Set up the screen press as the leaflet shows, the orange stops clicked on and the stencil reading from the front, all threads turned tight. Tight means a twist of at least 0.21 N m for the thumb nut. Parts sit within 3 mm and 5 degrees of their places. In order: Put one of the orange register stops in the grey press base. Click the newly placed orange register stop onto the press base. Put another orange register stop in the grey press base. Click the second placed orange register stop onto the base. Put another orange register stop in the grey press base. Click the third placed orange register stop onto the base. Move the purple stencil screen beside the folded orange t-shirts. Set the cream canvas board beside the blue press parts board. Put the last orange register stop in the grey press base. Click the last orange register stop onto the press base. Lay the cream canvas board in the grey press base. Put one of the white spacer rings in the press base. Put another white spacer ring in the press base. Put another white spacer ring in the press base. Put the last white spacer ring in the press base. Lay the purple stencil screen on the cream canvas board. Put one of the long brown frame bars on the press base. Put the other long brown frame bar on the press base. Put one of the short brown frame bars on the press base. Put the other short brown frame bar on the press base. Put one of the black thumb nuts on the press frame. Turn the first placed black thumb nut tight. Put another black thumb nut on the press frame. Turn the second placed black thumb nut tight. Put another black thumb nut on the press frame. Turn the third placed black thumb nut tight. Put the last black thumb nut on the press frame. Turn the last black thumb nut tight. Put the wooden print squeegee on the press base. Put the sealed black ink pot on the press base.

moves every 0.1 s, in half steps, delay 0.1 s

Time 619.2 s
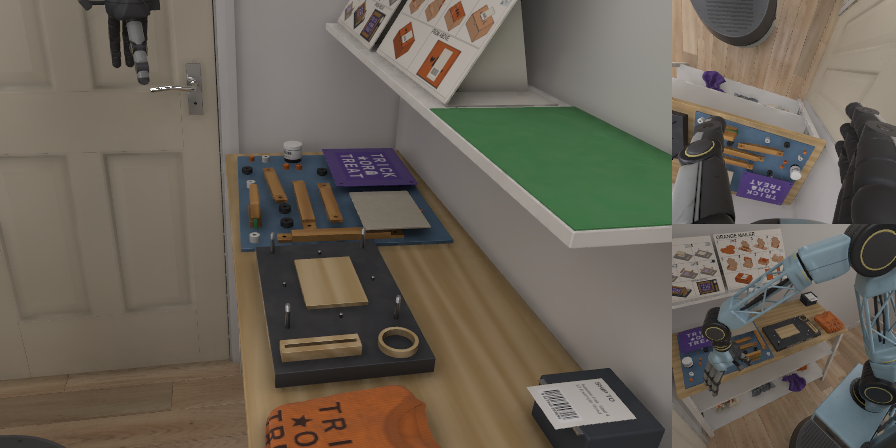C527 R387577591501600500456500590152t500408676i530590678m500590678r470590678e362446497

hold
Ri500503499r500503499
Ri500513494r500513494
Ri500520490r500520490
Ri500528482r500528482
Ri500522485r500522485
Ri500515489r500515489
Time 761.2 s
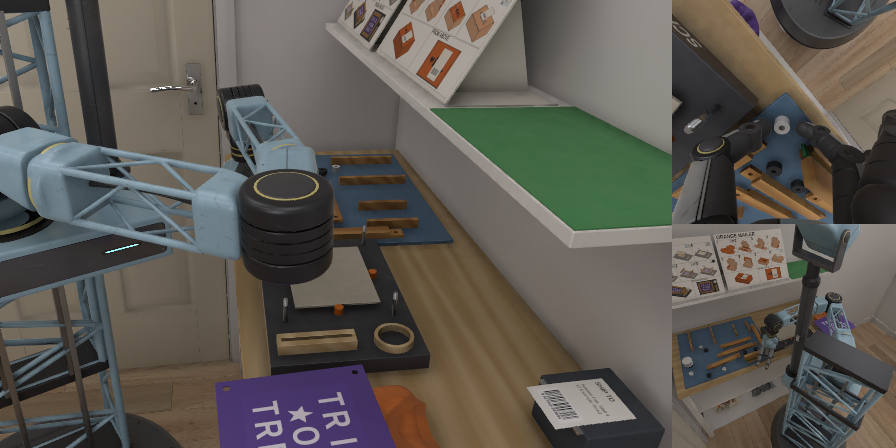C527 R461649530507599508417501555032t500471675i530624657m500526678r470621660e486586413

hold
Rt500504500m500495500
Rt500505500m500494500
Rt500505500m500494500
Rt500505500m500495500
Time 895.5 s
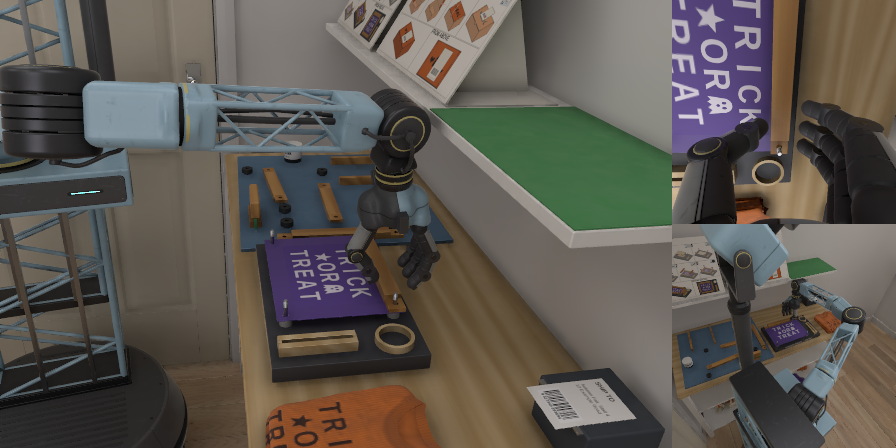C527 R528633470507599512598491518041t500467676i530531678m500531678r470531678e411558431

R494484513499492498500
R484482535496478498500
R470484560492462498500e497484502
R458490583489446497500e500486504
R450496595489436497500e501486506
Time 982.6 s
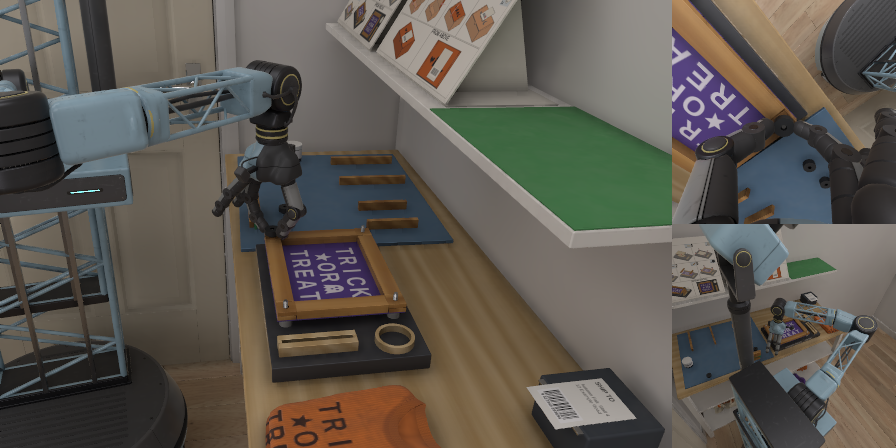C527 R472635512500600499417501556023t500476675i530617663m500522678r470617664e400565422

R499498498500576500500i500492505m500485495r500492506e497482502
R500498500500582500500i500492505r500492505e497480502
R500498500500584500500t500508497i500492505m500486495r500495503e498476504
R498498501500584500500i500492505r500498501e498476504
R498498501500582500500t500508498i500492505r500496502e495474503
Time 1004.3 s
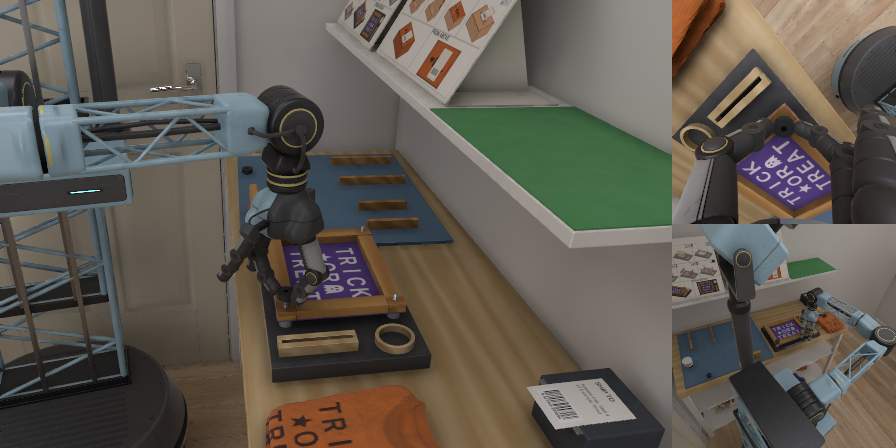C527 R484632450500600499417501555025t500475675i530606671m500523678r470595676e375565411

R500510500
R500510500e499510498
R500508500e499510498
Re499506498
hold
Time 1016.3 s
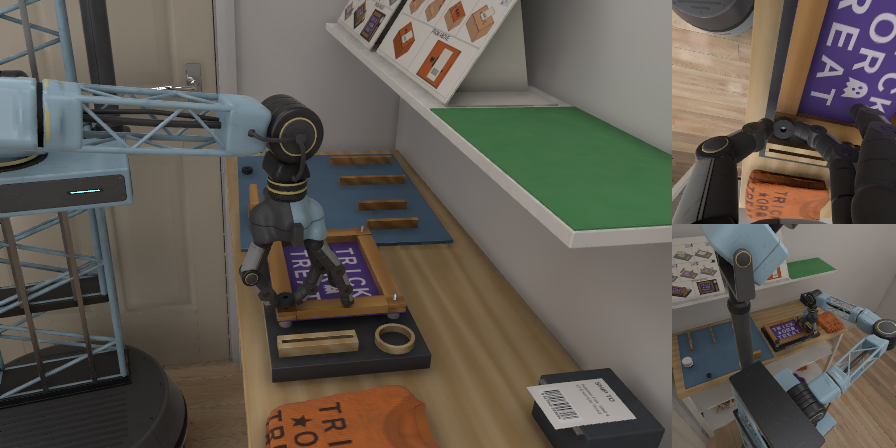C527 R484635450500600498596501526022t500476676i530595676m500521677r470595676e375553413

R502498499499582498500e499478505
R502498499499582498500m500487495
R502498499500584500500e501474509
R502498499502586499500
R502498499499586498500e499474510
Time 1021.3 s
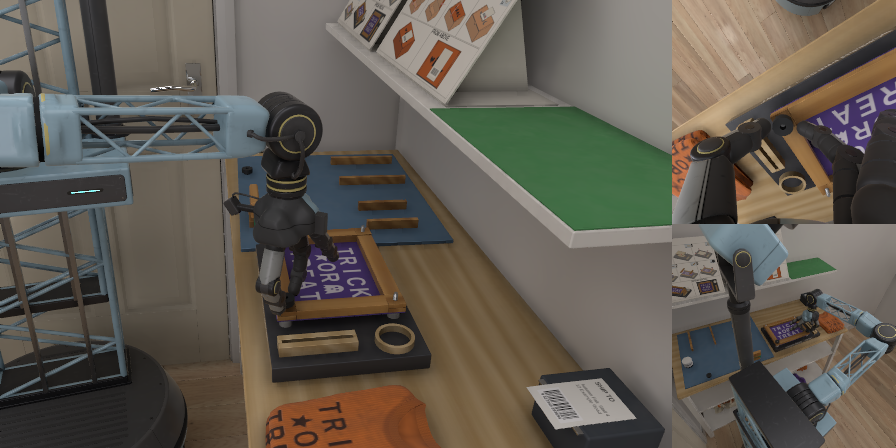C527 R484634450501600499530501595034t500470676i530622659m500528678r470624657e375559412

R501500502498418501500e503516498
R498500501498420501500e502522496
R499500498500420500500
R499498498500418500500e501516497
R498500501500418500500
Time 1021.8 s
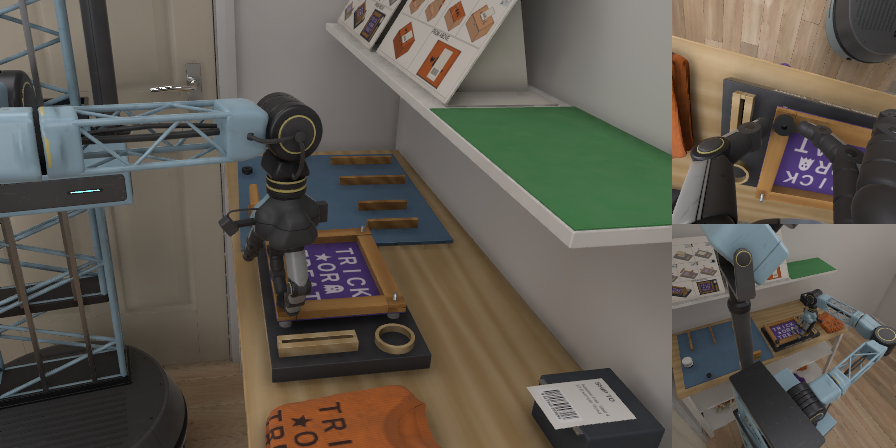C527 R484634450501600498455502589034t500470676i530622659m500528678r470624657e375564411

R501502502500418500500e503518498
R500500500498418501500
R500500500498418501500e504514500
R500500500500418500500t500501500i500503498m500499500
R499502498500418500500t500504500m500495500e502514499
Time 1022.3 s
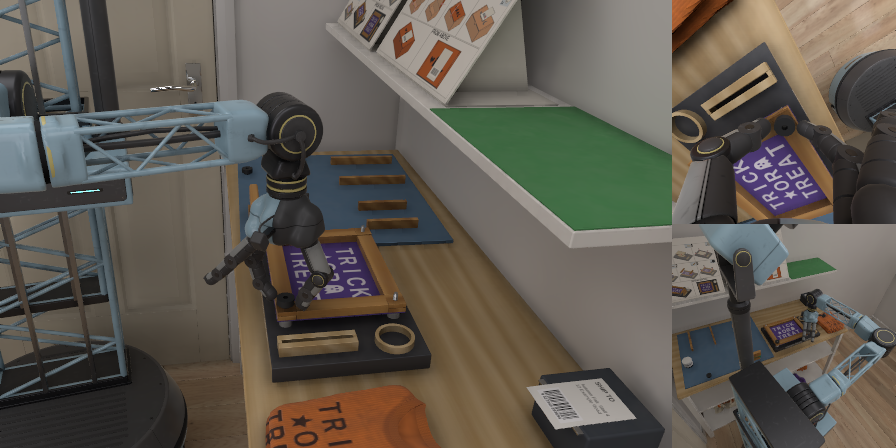C527 R484634450500600498405501532034t500470676i530622659m500528678r470624657e375568410

R499502498500418500500e501518497
R500504500500428500500t500504500m500495500
R500502500500460500500t500501500m500498499
Rt500503499i500497503m500492497r500498501
Rt500508497i500493506m500485494r500495504
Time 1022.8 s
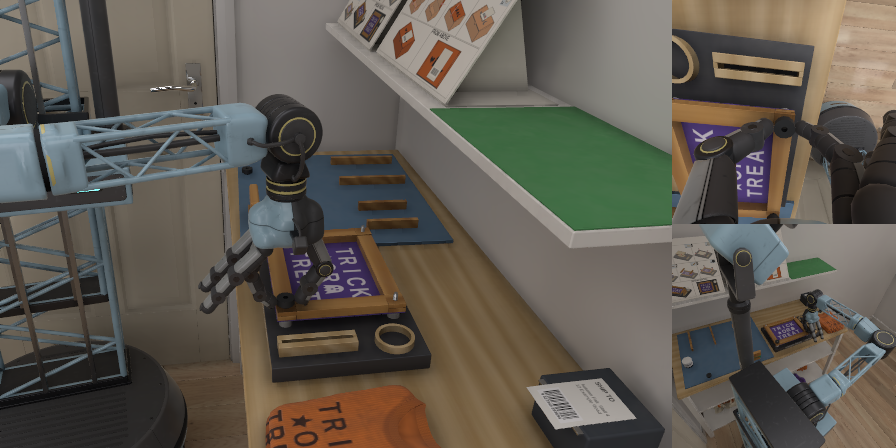C527 R484635450501600499403500476027t500474676i530624657m500525678r470624657e375571410

R500500500500500500500m500486495r500493506
Rt500508497i500492506m500485495r500492506
Ri500492506m500485495r500492506
R500498500500512500500t500509497i500492506m500483494r500492506e503502501
R501498502500542500500i500492505r500492505e500500500
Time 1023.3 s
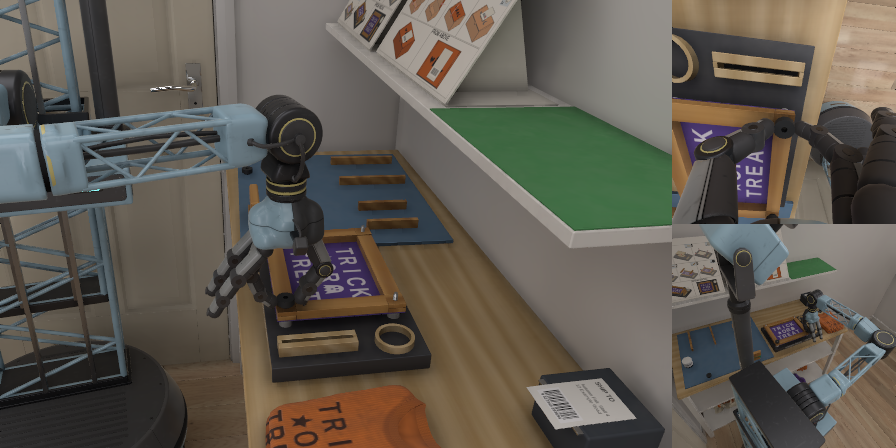C527 R484635450500600499403500477024t500475675i530614666m500523677r470614665e375571410

R501498502500570500500t500510497i500492505m500483494r500492505
R499498503500580500500i500492505m500481494r500492505e501488502
R501498502500582500500t500511497i500492505m500480493r500492505
R501498502500582500500i500492504r500492505e498490501
R501498502500584500500r500494503
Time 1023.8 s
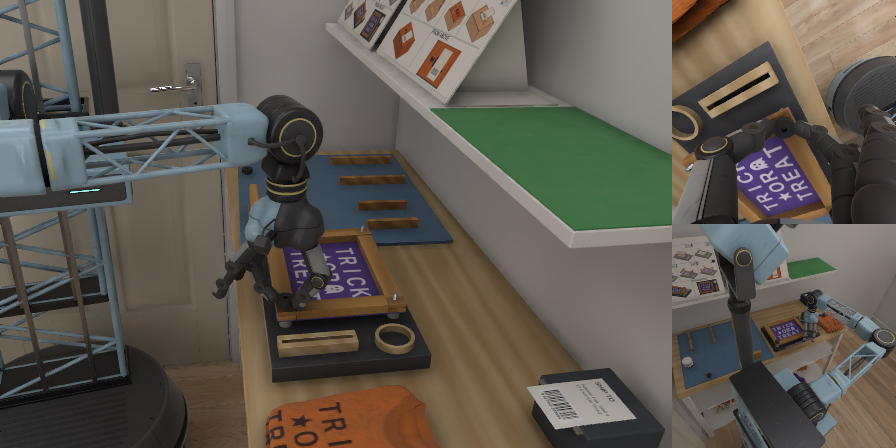C527 R484635450500600499409501541024t500476675i530602673m500523677r470602673e375569410

R501500502500584500500e498490501
R501498502500582500500t500511496i500496501
R501498502500582500500r500498500e499484503
R501498502500582500500e499486503
R503498501500582500500m500481493r500497501e498490501
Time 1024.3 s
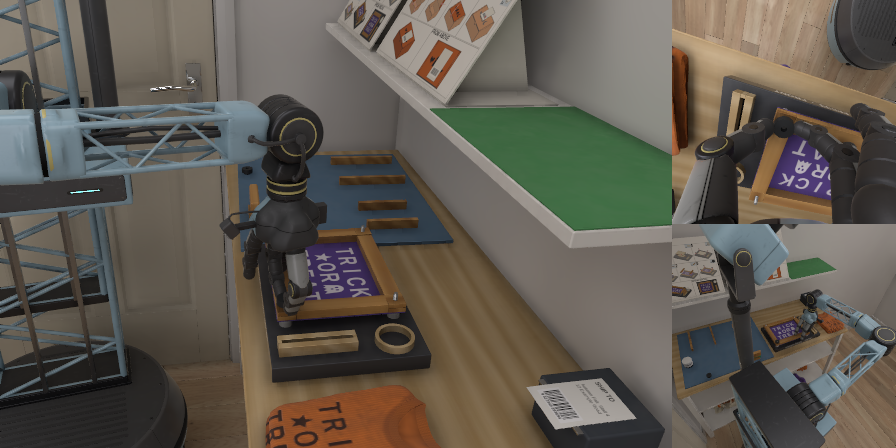C527 R483635450500600498464501593023t500475675i530595676m500522677r470596676e375565411

R503498501499582498500
R503500501499582498500e500478504
R503498501500582500500e499486503
R503498501502582499500
R503498501502582499500e500482504
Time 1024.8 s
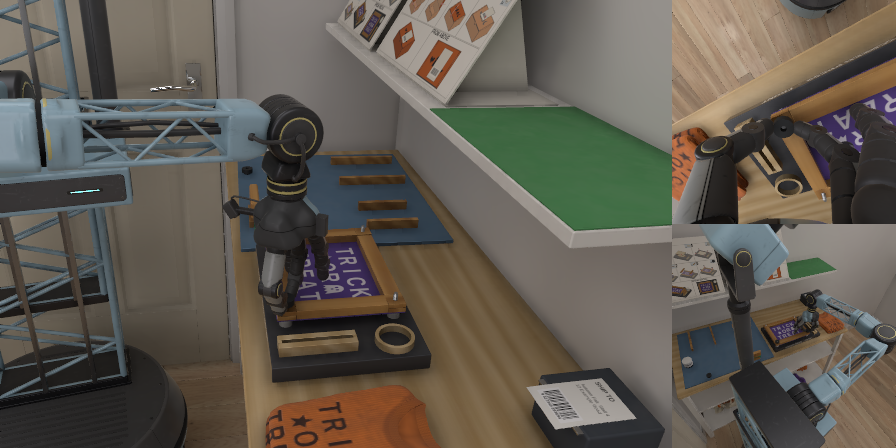C527 R484635450500600499539501592023t500475675i530594676m500522677r470594676e375561412

R502498499500584500500e500482504
R502498499500584500500
R502498499499582498500e501478506
R502498499499582498500
R502498499500582500500e501480506
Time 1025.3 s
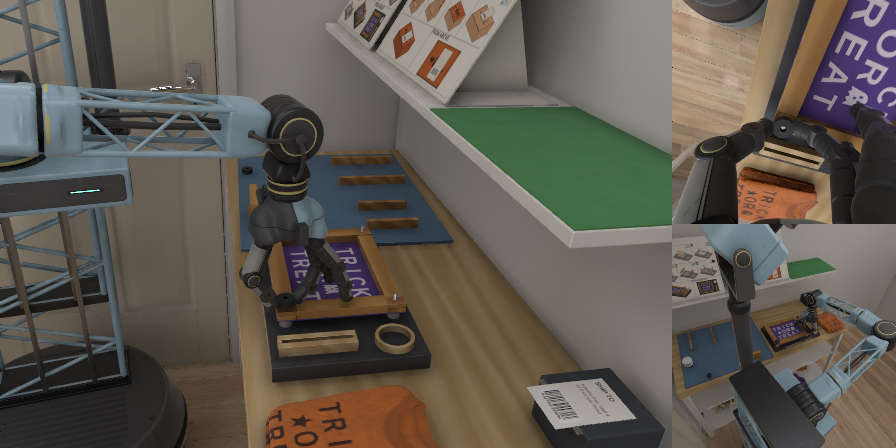C527 R484635450500600498592501538023t500474675i530594676m500521677r470594676e375555413

R502498499500582500500e501480506
R502498499500582500500e499480505
R502498499499582498500
R502498499499582498500e498474508
R500498500499584498500m500483494
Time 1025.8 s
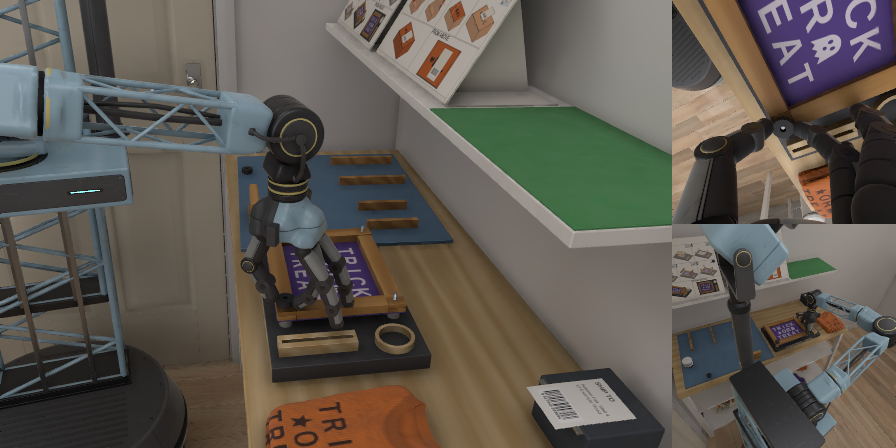C527 R484635450500600498593500463023t500474675i530594676m500521677r470594676e376549415

R500498500502584499500e501476509
R500498500502584499500e501476509
R500498500500586500500e502474511
R500498500500586500500
R500498500500586500500e503472512
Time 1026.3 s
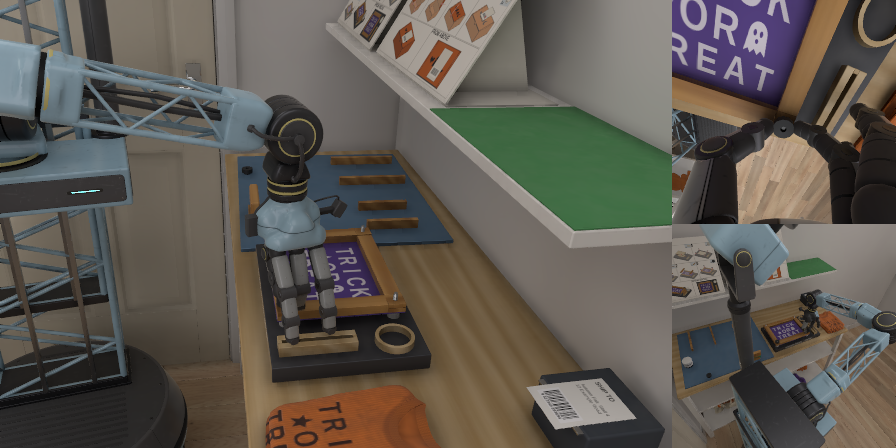C527 R484635450500600499538499408023t500475675i530594676m500522678r470594676e376542418

R500498500499586498500
R500498500499586498500m500484494e503466517
R500498500500586500500
R500498500500586500500e506470518
R500498500500584500500t500507498m500489497
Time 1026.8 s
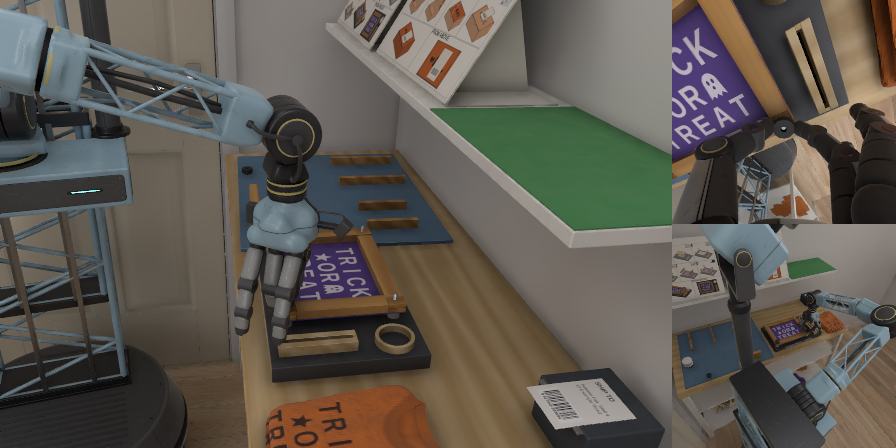C527 R484635450500600499460499408023t500475675i530594676m500522678r470594676e377533422

R500498500500584500500t500501499m500497499e507468519
R501498502500584500500t500499500m500501500
R500498500500560500500e505476516
R500498500500526500500t500499500
Rt500498500m500499499
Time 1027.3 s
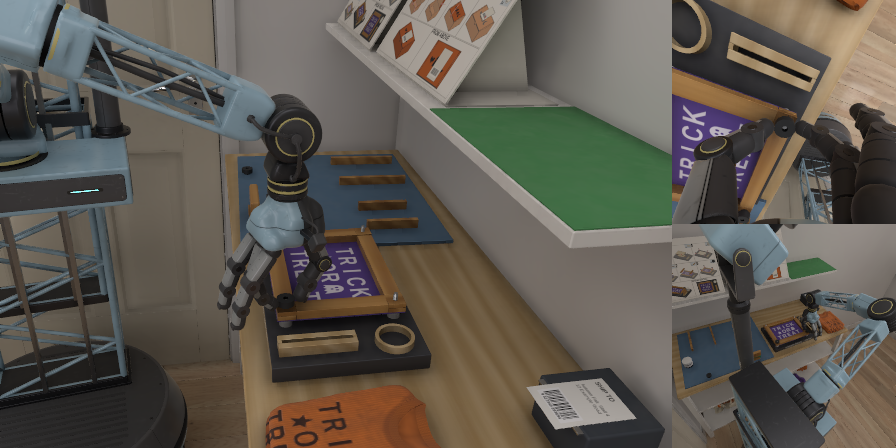C527 R484635450500600499412499453028t500474675i530594676m500525679r470594676e379524427

Rt500496500i500504498m500502499r500504498
Rt500496500m500503499
Rt500498500
R500498500500474500500i500505498m500502500r500505498
R500498500500440500500i500515492r500514492e492524482
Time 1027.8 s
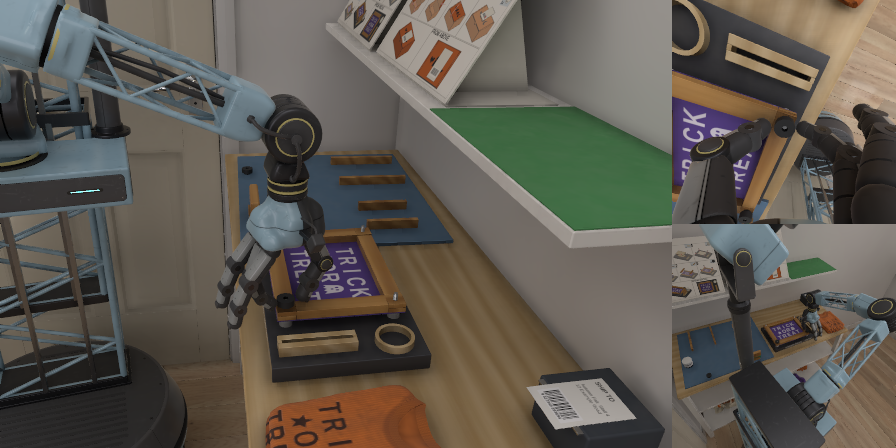C527 R484635450500600499413499451034t500470675i530598674m500528677r470598675e379524427

R499498498500420500500i500519489r500516490
R499498498500414500500i500519488r500516490e488536477
R499498503500414500500i500513491r500513491
R500500500500414500500t500500501i500508493r500510493e492536479
R500500500500414500500r500507494
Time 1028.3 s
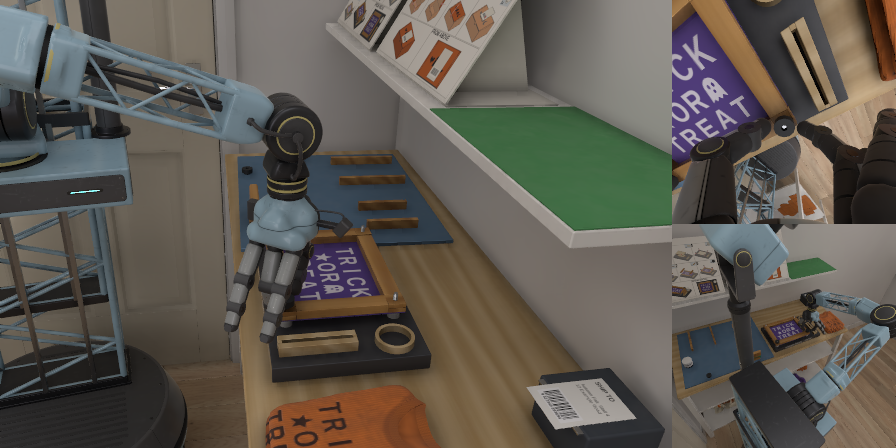C527 R484634450500600499470499405034t500470675i530622660m500528678r470618662e377532422

R500500500500416500500i500503497e494534482
R500500500500416500500i500503497
R500500500500414500500i500503497r500505496e495534484
R501498502500414500500i500503497r500505496
R500500500501416502500i500503497e499532487
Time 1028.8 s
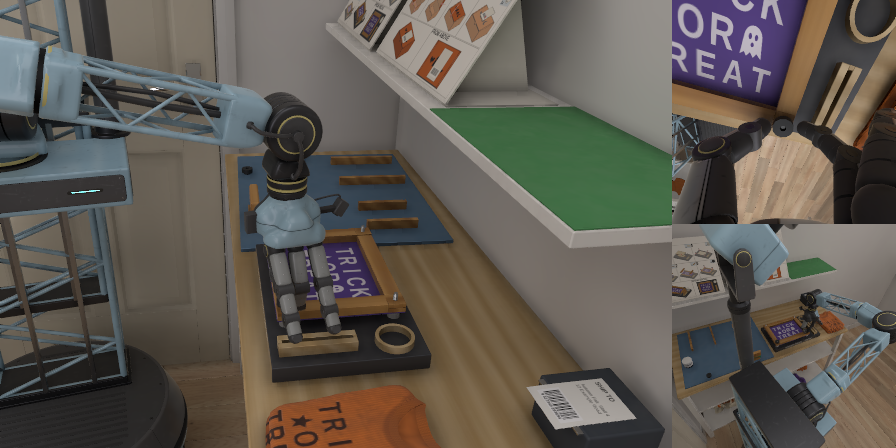C527 R484634450500600498548498412034t500470676i530619662m500528678r470621660e375541418

R500500500500416500500i500506494
R499502498500416500500e498530489
R500500500500418500500e498530489
R500500500500418500500e499526491
R500500500500418500500e500524493
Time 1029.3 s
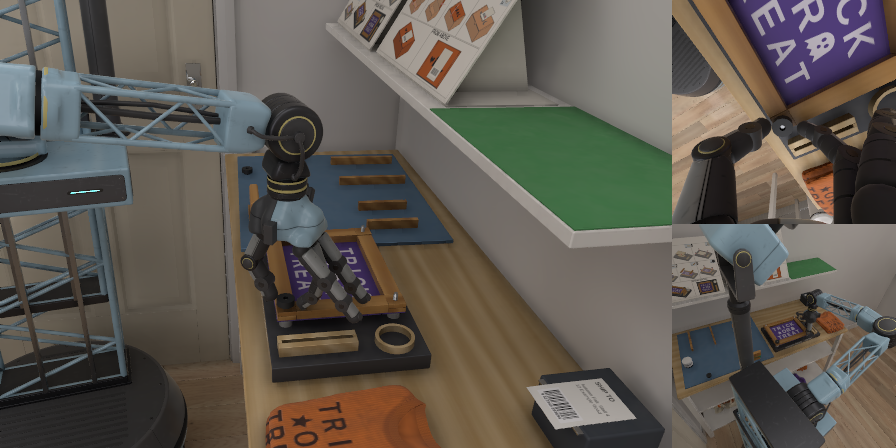C527 R484634450500600499596499472034t500470676i530619662m500528678r470625657e375549415

R499500503500418500500e500526493
R500500500498418501500e500524493
R500498500498418501500
R498500501500418500500e501522495
R500500500500418500500
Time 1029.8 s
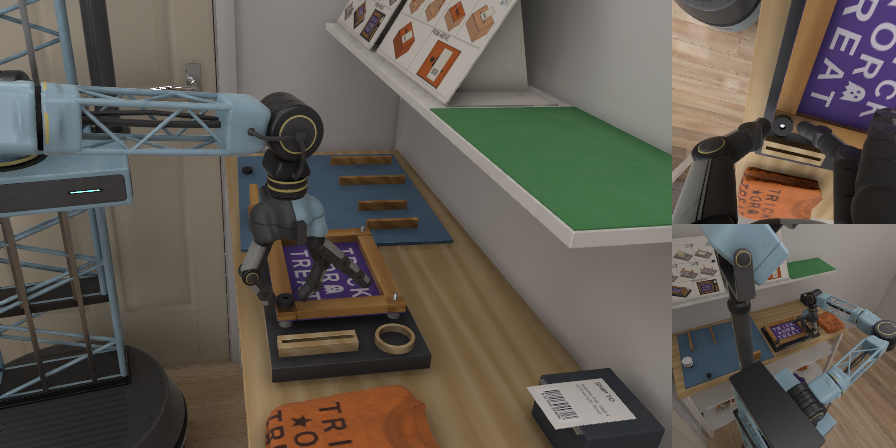C527 R484634450500600498588500547034t500470676i530619662m500528678r470625657e375555413

R499500498500418500500e501524495
R499498503500418500500
R498502501500418500500e502522496
R500500500498418501500e502520496
R500500500498418501500
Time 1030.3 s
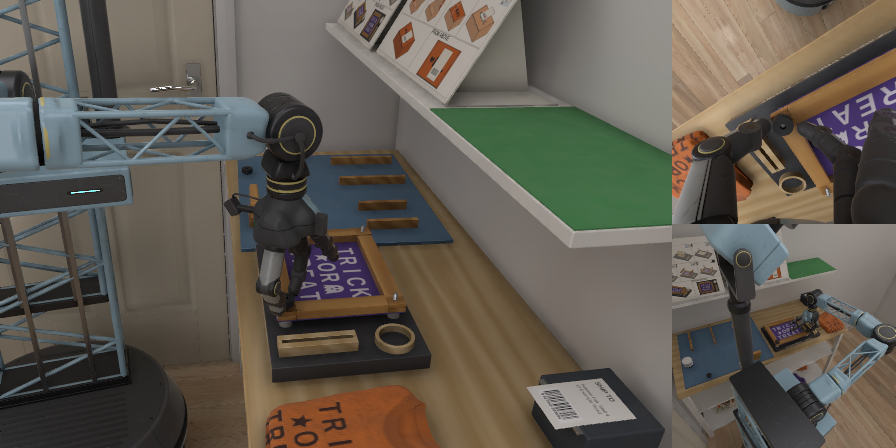C527 R484634450500600499530501595034t500470676i530619662m500528678r470625657e375560411

R500500500500418500500e501516497
R498498501500418500500e500524496
R499500498500418500500
R500500500500418500500e501516497
R500500500500420500500
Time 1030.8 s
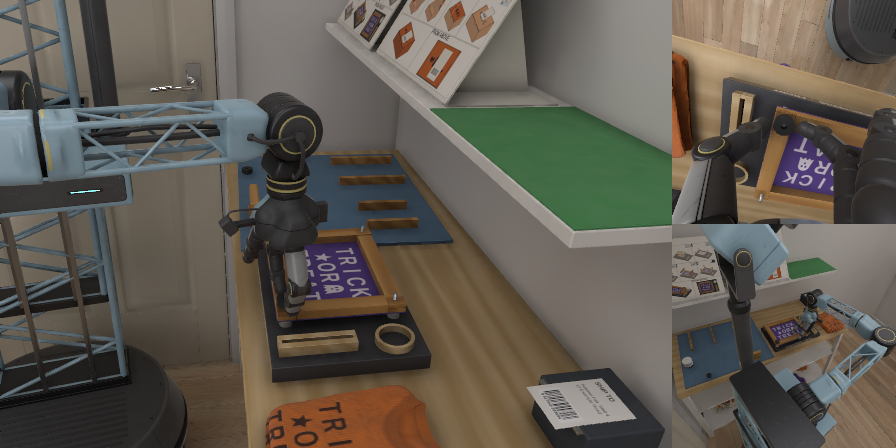C527 R484634450500600499455501589034t500470676i530619662m500528678r470625657e375565411

R500500500500420500500e504512500
R498498501498418501500e504512500
R500500500500418500500e501518497
R500502500500418500500t500502500
R499502498500418500500t500505500m500497501e502514499
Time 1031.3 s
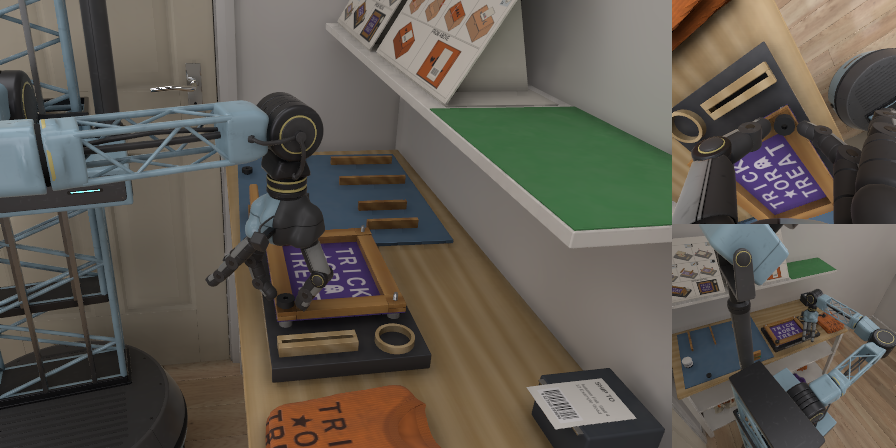C527 R484634450500600499405501533034t500470676i530619662m500528678r470625657e375569410

R500502500500418500500t500506500m500496501
R500504500500428500500m500496500e502514499
R500502500500458500500t500502499m500498499
Rt500505499i500505496m500493498r500498501
Rt500509497i500501499m500488496r500495505
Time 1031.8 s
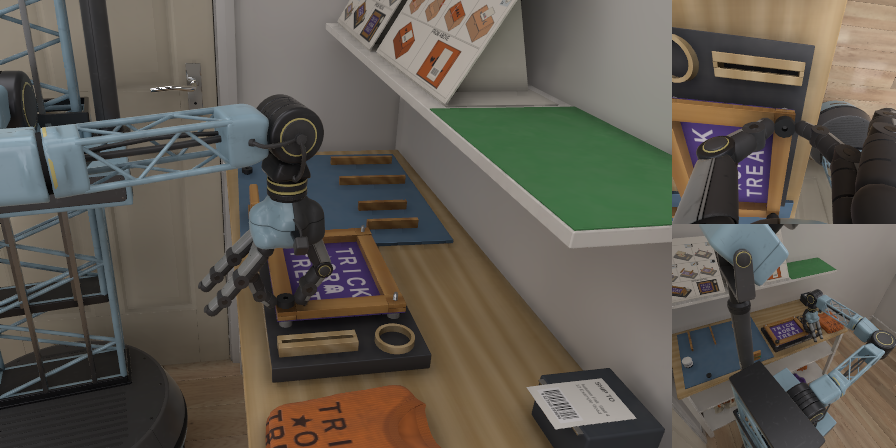C527 R484635450500600499403500475026t500475676i530619662m500525678r470625657e375572410

Rt500512496i500497503m500481494r500493506
R498498501500512500500t500512496i500493506r500492506
R498498501500542500500t500511496i500493505m500483494r500492506e500498500
R500498500499570498500t500510496i500493505m500486495r500492506
R500498500500580500500t500509497m500487496r500492505e498488501
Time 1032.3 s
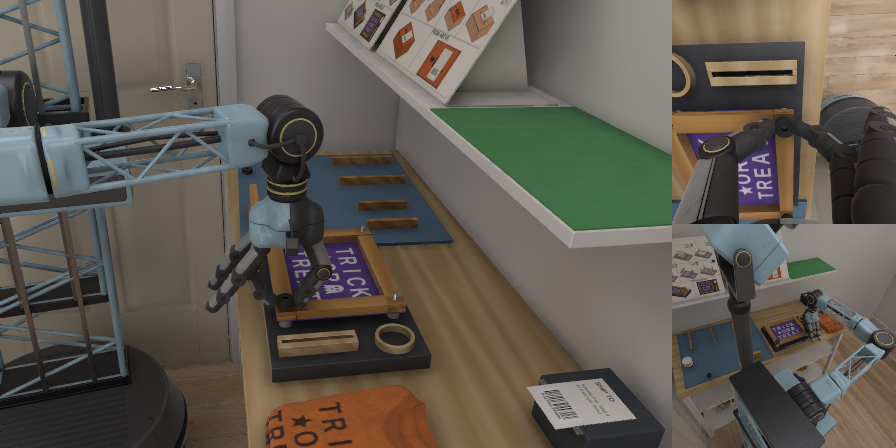C527 R484635450500600499400500496022t500477676i530611668m500523678r470614665e375572410

R499498503500582500500t500508497i500499500m500488496r500492505e501490502
R501498502500582500500r500492505
R501498502500582500500r500492505e498488501
R501498502500582500500r500492505
R501498502500582500500e498490501
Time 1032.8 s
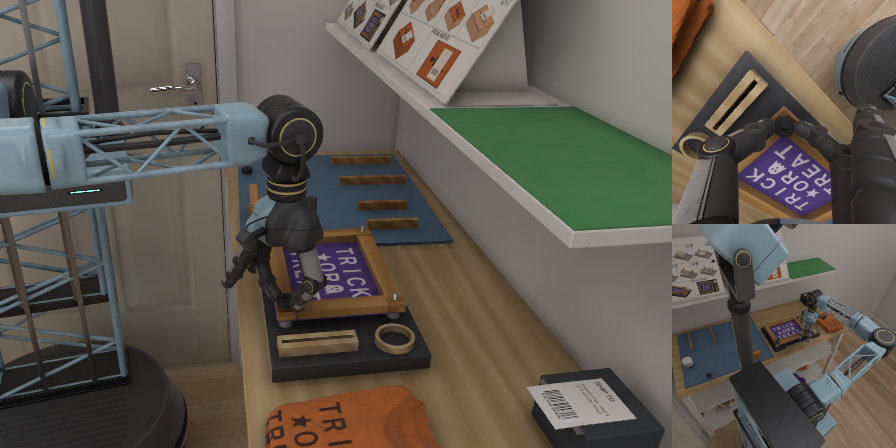C527 R484635450500600499426501567023t500477676i530603674m500523678r470603673e375568410

R501498502500582500500
R501498502500582500500e499484503
R501498502499582498500t500509497m500487496e499484503
R501498502499582498500t500510497e498490501
R501498502500582500500i500506496
